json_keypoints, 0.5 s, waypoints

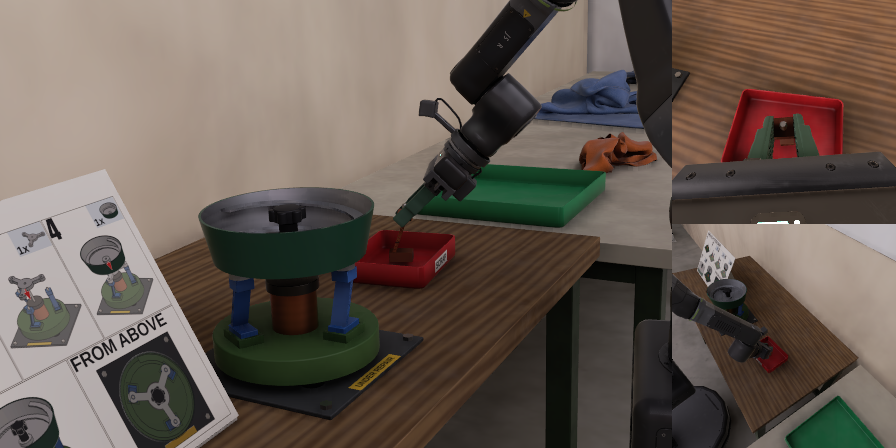R 512 -261 87, 70 9 -71, 13 -99 0, 22. Base. Camera 173 1063 465, 31 -91 -27, -95 -31 -6
{"arm": {"points": [427.6, -271.8, 171.3, 509.2, -240.1, 86.7, 514.6, -281.4, 86.6]}, "base": [0.0, 0.0, 0.000]}

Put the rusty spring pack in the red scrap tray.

{"arm": {"points": [427.6, -271.9, 161.1, 508.2, -232.0, 76.5, 515.7, -289.6, 76.4]}, "base": [0.0, 0.2, 0.000]}
